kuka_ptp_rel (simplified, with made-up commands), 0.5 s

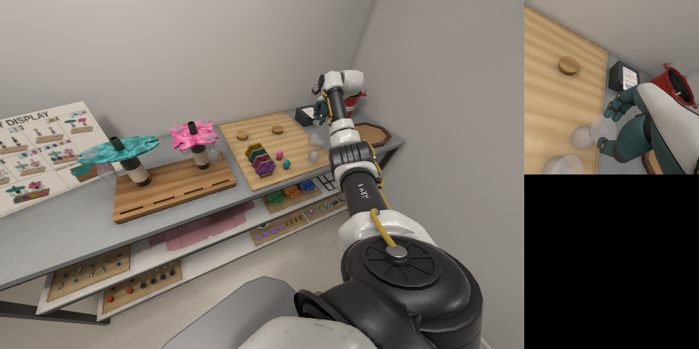R joints 58 48 49 30 -75 -4, 531 -689 196, 0 0 -100, 88 -47 0, 32, tips 15 22 124, 24 68 125, 6 70 126, -10 42 56, -22 42 51. Torso joints 323. Base. Head -35 45. Camera 85 -53 622, 54 -40 -74, -57 -82 3

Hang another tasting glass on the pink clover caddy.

PTP_REL {A1 -2.83, A2 -6.22, A3 18.25, A4 -1.22, A5 -11.74, A6 4.84}
GRIP(17.3)
